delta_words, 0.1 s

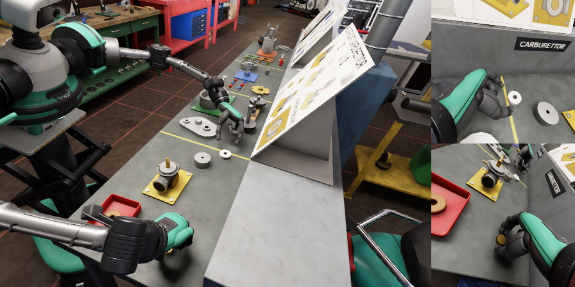R -63 521 262, 0 100 -1, 48 1 88, 33, tips 15 23 124, 24 71 125, 7 71 125, -10 41 66, -21 39 60. L 91 489 646, -17 72 -67, -97 0 25, 34, tips 14 -13 124, 15 -80 126, 6 -43 75, -10 -40 66, -21 -39 60. Camera 537, 6 62 78, 100 -9 0

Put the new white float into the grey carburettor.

R right 0 tipaway 0 close 1t500499500i500500500m500500500r500500500l500500500 L left 2 down 10 near 12 tipaway 0 open 1t500500500i500500500m500500500r500500500l500500500
